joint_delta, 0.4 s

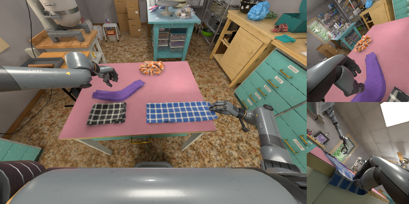R joints 4 41 16 63 128 -93 -97, 474 -386 123, 34 72 -60, 27 54 80, 0, tips 14 41 124, 24 49 125, 6 50 125, -13 48 121. L joints 98 89 -116 122 59 -29 54, 579 245 265, 2 -1 -100, -94 33 -2, 30, tips 16 -24 124, 26 -70 125, 6 -70 124, -15 -70 121. Torso joints 635. Base. Head 0 54. Camera 123 0 696, 58 0 -81, 0 -100 0

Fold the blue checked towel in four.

R502499499500499502501501t502500500i500503500m500504499r500505500 L500500500500500500500499t500500500i500500500m500500500r500500500 B500500500 E500499
